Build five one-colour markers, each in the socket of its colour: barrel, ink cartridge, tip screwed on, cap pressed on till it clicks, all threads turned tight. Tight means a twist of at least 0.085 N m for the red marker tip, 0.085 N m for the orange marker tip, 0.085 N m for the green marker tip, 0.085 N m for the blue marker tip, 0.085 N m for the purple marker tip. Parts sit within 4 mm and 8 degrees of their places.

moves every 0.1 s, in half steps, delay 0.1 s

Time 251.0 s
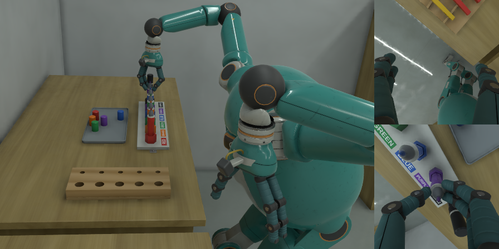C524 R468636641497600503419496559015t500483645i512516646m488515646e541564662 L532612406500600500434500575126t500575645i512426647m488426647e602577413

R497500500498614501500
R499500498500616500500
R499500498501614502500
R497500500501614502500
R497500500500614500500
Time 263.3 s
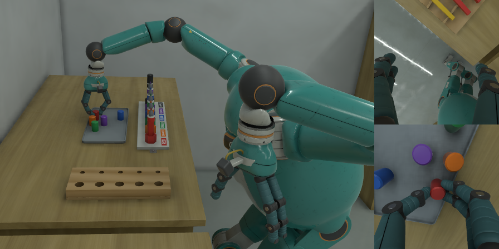C524 R419655617497600499410497456014t500484645i512515646m488515646e491577635 L532612406500600500434500575126t500575645i512426647m488426647e602577413

R503474497
R509450492500498500500
R532438476500492500500e526476523
R555436457500488500500
R571440442500484500500
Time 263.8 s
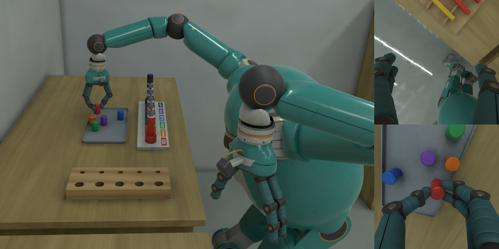C524 R422646615497600499411497454014t500484645i512515646m488515646e494573637 L532612406500600500434500575126t500575645i512426647m488426647e603577413

R582446433500480500500
R587452429500478500500
R587454429500478497500
R588456428500478497500
R590458427499480498500
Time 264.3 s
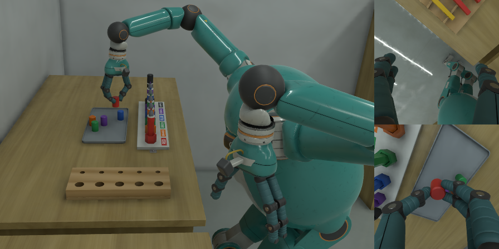C524 R444632597496600499422496438014t500484645i512515646m488515646e504566644 L532612406500600500434500575126t500575645i512426647m488426647e603577413

R588458428500480500500
R585458430500478500500
R573464441500482497500
R556474454500488497500
R529486476499492498500
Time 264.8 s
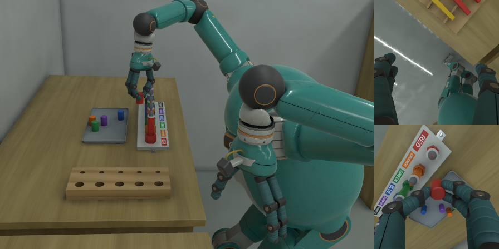C524 R467621579496600499435497424014t500484645i512515646m488515646e509559643 L532612406500600500434500575126t500575645i512426647m488426647e602577413

R509496492
hold
hold
R511504491
R523508484
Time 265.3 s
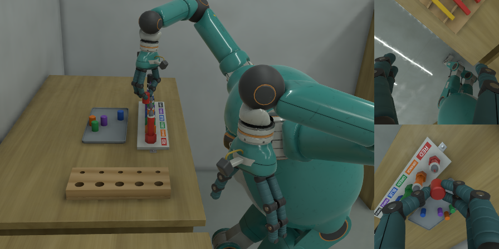C524 R471619576496600498437497422014t500484645i512515646m488515646e510558642 L532612406500600500434500575126t500575645i512426647m488426647e602577413

R523508484499500498500
R516510492
R509514495e494508502
R503520497
R500526500
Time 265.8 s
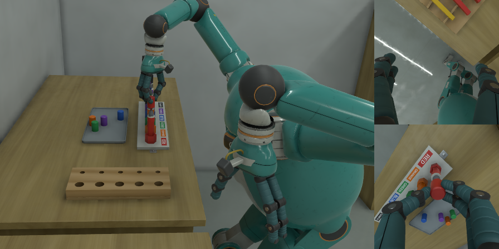C524 R476622573497600498437497422014t500484645i512515646m488515646e509558641 L532612406500600500434500575126t500575645i512426647m488426647e603577413

R498530501
R500528500
R500520500
R500516500
R500514500
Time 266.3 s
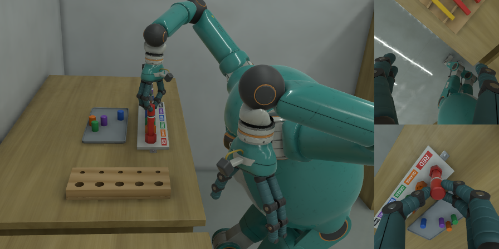C524 R476628573497600498437497422014t500484645i512515646m488515646e508559641 L532611406500600500434500575126t500575645i512426647m488426647e603577413

R501516502
R501522502
R500526503
R500528503
R500526503
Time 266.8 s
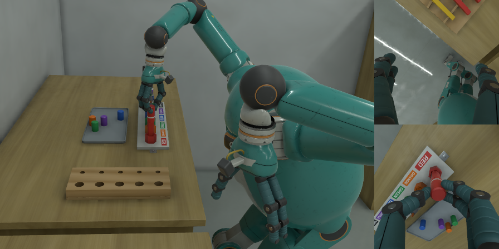C524 R476630572496600497437496422013t500484644i512515646m488515646e507560641 L532612406500600500434500575126t500575645i512426647m488426647e603577413

hold
hold
R501514504
R501504504
R500496503
R498488501
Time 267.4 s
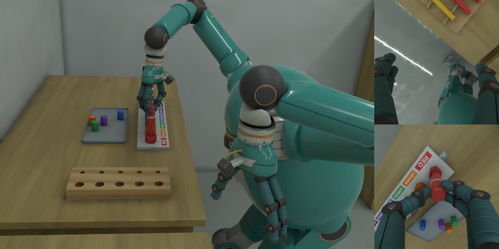C524 R476630573497600498437496422013t500484644i512514645m488515646e508560641 L532612406500600500434500575126t500575645i512426647m488426647e602577413

R500488500
hold
hold
hold
R500506500t500511496i500491497m500490497
R500512500t500499500i500499500m500499500
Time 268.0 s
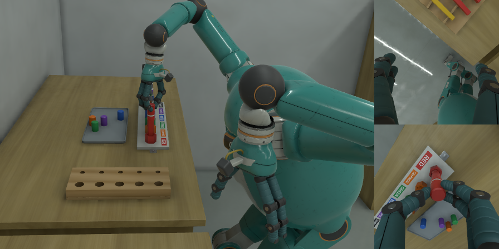C524 R476628573497600498437496422014t500484644i512514646m488515646e508559641 L532611406500600500434500575126t500575645i512426647m488426647e602577413

Rt500499500i500501500m500501500
Rt500498500i500503500m500503500
R500502500t500498500i500504500m500504500
Rt500496500i500506500m500506500
R500500500t500495500i500506500m500505500
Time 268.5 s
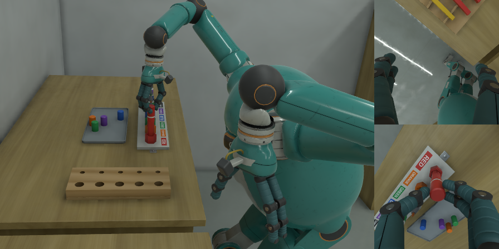C524 R476630573497600498437497422022t500479645i512519646m488519646e508559641 L532611406500600500434500575126t500575645i512426647m488426647e602577413

R500494500t500497500
R498470501
R491448505
R471458516
R450482528500498500500
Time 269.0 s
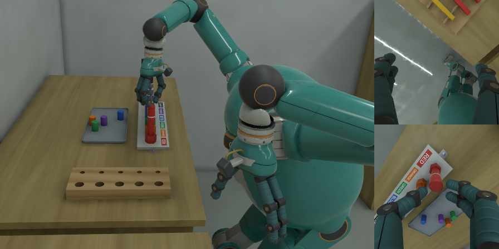C524 R474622574497600498437496422029t500476645i512523646m488523647e509559641 L532611406500600500434500575126t500575645i512426647m488426647e602577413

R425512544500496500500
R405534554500494500500
R397548558500494500500
R399554557500494500500e467528491
R399558557500494500500e462530485
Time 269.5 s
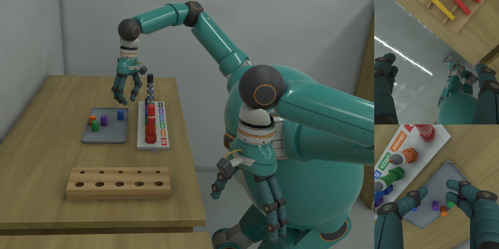C524 R451629586498600497441497420029t500476645i512523646m488523647e505563642 L532611406500600500434500575126t500575645i512426647m488426647e603577413

R401558555501494502500
R399558557501494502500
R404556553500494500500
R417550544500494500500
R435538535e466540474
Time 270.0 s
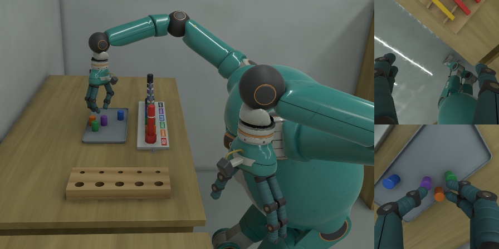C524 R425645601500600497445497417029t500476645i512523646m488523647e493571634 L532611406500600500434500575126t500575645i512426647m488426647e603577413

R466520518e481528490
R489508506
R499500498
hold
hold
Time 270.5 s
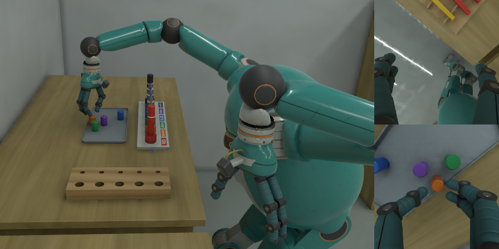C524 R418648605499600497446497416029t500476645i512523646m488523647e488577631 L532611406500600500434500575126t500575645i512426647m488426647e603577413

hold
R500510500500498503500
R500522500
R500530500
R499530498t500504500i500497500m500496500
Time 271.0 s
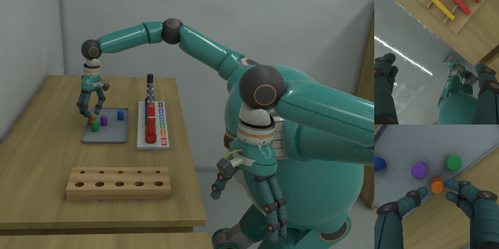C524 R418651605498600497447496415029t500476645i512523646m488523647e488577631 L532612406500600500434500575126t500575645i512426647m488426647e603577413

R500524500m500495500
R500512500t500504500i500496500
Rt500504500i500496500m500495500
Rt500504500m500495500
Rt500504500i500496501m500495500
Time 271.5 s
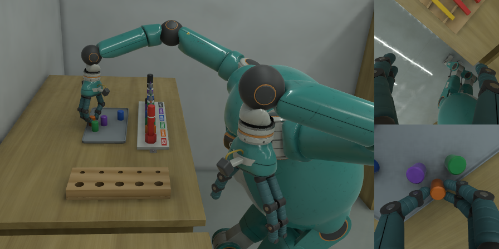C524 R418656605498600497447496415019t500482645i512518646m488517647e488579631 L532612406500600500434500575126t500575645i512426647m488426647e603577413

Rt500499500m500500499
Ri500496501m500501500
Rt500509497i500495498m500492498
Rt500519492i500490495m500486495
Rt500516494i500492496m500488496
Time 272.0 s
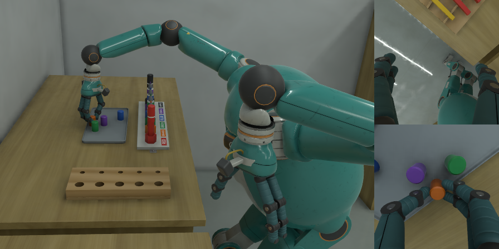C524 R418655605498600497447496415016t500483645i512516646m488516647e488579631 L532612406500600500434500575126t500575645i512426647m488426647e603577413

Rt500516494i500491496m500488495
Rt500516494i500489496m500486495
R500496500
R501470502
R507444499
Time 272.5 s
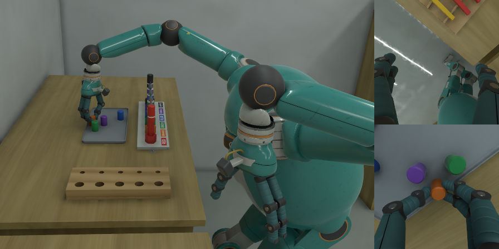C524 R418655605498600497447496415015t500484645i512516646m488516647e488579631 L532612406500600500434500575126t500575645i512426647m488426647e603577413

R528436493
R554440487
R581440483
R600440477501498502500t500516493i500488495m500485494
R612442476e561488562
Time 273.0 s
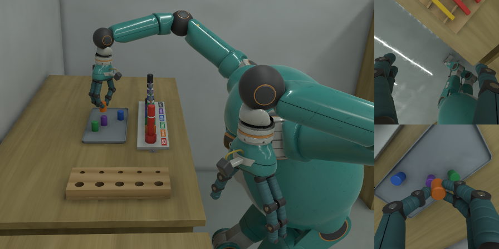C524 R432638602497600497447496415015t500484645i512516646m488516647e496571639 L532612406500600500434500575126t500575645i512426647m488426647e603577413

R613444475t500518491i500487494m500483493
R613444475t500521490i500485494m500482492
R611448474500500500500t500522489m500481492
R595456477
R573464482t500521490i500485494
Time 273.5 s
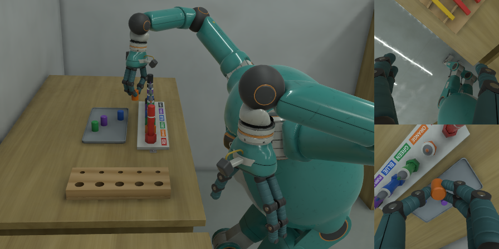C524 R464622595495600498448495415014t500484645i512516646m488516647e513569654 L532612406500600500434500575126t500575645i512426647m488426647e603577413

R541480490
hold
Rt500519492i500487495m500482493
Rt500514494i500490497m500486495
R502500499
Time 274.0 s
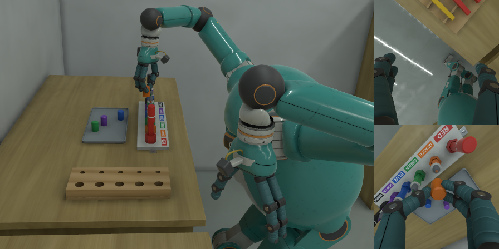C524 R470619593496600498448496415014t500484645i512516646m488516647e515569655 L532612406500600500434500575126t500575645i512426647m488426647e603577413

R512500493
R521502485i500489496
R521506485
R515510490
R507516496
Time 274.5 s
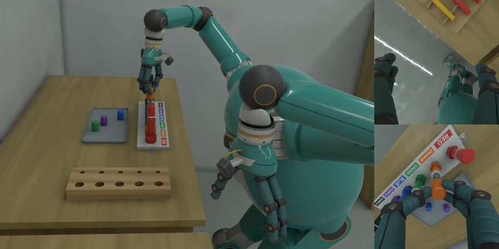C524 R474620591496600498448496415015t500484645i512516646m488516647e515569655 L532612406500600500434500575126t500575645i512426647m488426647e603577413

R502520499
R500526500
R500530500
R500526500
R500520500
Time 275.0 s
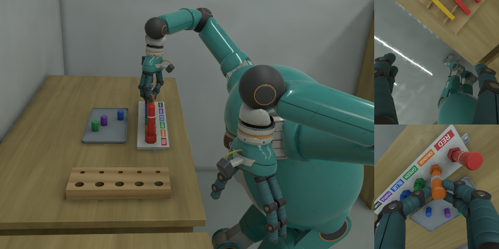C524 R474627591496600498448496415015t500484645i512516646m488516647e515570656 L532612406500600500434500575126t500575645i512426647m488426647e603577413

R500516500
R500514500
R501516502t500516494m500484494
R501520502t500518492i500487495m500483493
R501524502t500520491i500485494m500481492
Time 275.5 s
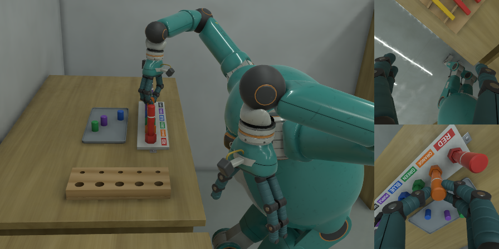C524 R474629590495600498448495415014t500484645i512516646m488516646e515571656 L532612406500600500434500575126t500575645i512426647m488426647e603577413

R501528502502498499500t500522489i500485494
Rm500482493
Rt500521490
hold
hold
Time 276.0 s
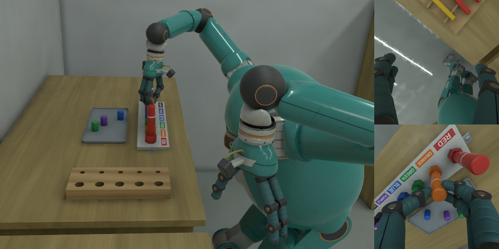C524 R474630590494600498449495414013t500485644i512515645m488516646e515571656 L532612406500600500434500575126t500575645i512426647m488426647e603577413

R500514503
R500504503
R500496503
R501488502
R500488500
Rt500515493i500489496m500485494
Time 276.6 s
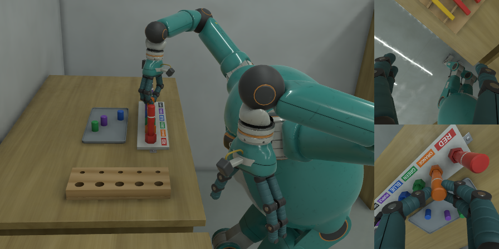C524 R474629591496600498448496414014t500485644i512516645m488516646e515571656 L532612406500600500434500575126t500575645i512426647m488426647e602577413

Rt500514494m500486495
hold
R500500500t500511496i500492498m500489497
R500506500t500504499i500497499m500496499
R500512500t500499500i500501500m500501500
Rt500498500i500502500m500502500
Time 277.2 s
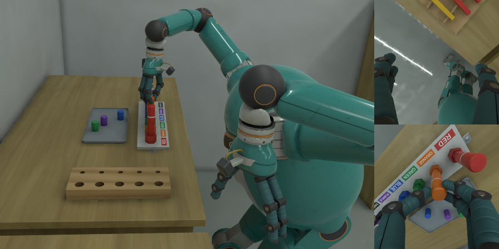C524 R474629590496600498449496414015t500484645i512516646m488517647e515570656 L532611406500600500434500575126t500575645i512426647m488426647e603577413

Rt500497499i500503499m500503499
R500502500t500497500i500504500m500504500
Rt500497500
R500500500m500503500
R500494500t500497501i500502501
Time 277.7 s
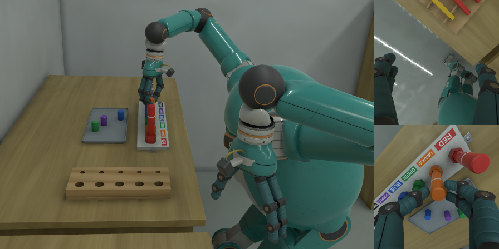C524 R474630590496600498449496414024t500480645i512521646m488521647e515570656 L532611406500600500434500575126t500575645i512426647m488426647e603577413

R500468500
R497444500500502500500t500498501
R490448500t500498500i500501500e496494493
R477472501500504500500
R453502502500508497500t500499500
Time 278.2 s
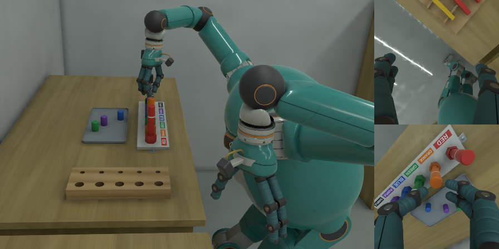C524 R473620591495600498448496415028t500477645i512522647m488523647e515569655 L532612406500600500434500575126t500575645i512426647m488426647e602577413

R429526504500512497500
R409548505500516500500
R400560504500518500500
R399564505500518500500
R401566506500518500500
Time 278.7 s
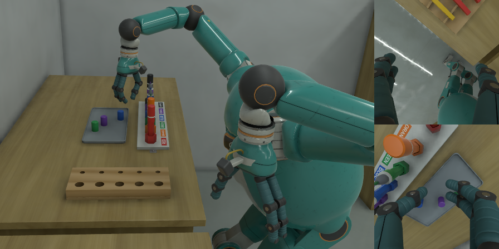C524 R451630591498600498436497423029t500476645i512523646m488523647e506567646 L532611406500600500434500575126t500575645i512426647m488426647e602577413

R401568506498518501500e443520449
R404566506498516501500e443530449
R419556505498514501500
R437542502498510501500e458542467
R466522499498506501500e480534491
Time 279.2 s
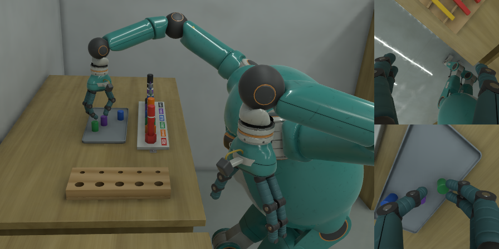C524 R425648593498600498425497434029t500476645i512523646m488523647e489575631 L532612406500600500434500575126t500575645i512426647m488426647e602577413

Re493516501
R500500500501500502500
hold
R500502500
R500510503
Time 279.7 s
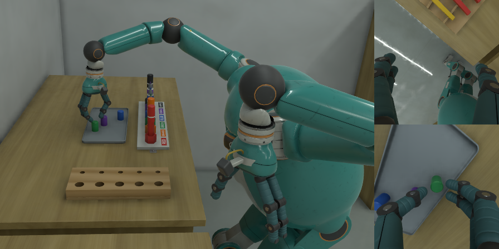C524 R424649593498600498425497434029t500476645i512523646m488523647e488577630 L532612406500600500434500575126t500575645i512426647m488426647e603577413

R501520504500502503500
R501526502
R500528500t500504500i500496500m500496500
R500520500t500505500m500495500
R500510500t500505500i500495500m500495500
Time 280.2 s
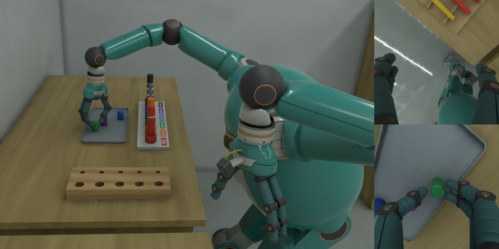C524 R424655593497600498424496435026t500478645i512521646m488521647e488578631 L532612406500600500434500575126t500575645i512426647m488426647e602577413

Rt500505500i500495500m500495500
Rt500505500i500495500m500495500
Rt500499500i500495500m500495500
Rt500505498i500497499m500496499
Rt500514494i500491496m500490496
Rt500523489i500486493m500485493
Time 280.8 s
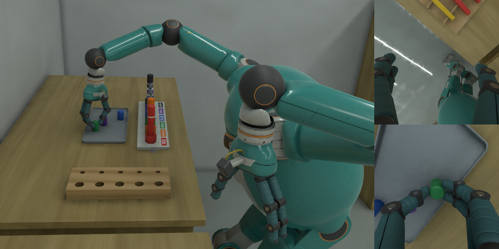C524 R424655593497600498424496435018t500481646i512516647m488516647e488578631 L532612406500600500434500575126t500575645i512426647m488426647e602577413

Rt500523489i500484493m500484493
Rt500523489m500483492
Rt500522490
Rm500482492
R500498500i500484494
